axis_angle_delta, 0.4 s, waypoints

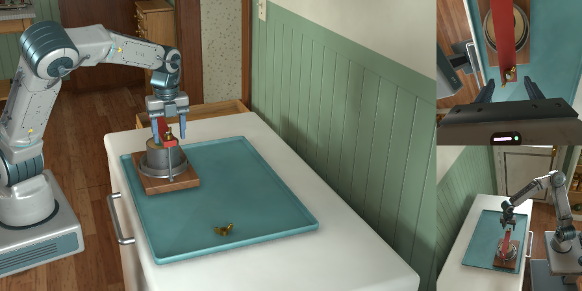R 461 -56 189, 0 0 -100, 98 -18 0, 64. Camera -44 -1282 826, 42 79 -45, 88 -48 -2

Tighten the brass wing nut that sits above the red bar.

position: 0.4 1.8 0.0; rotation: 0.21 0.97 0.09 0.3
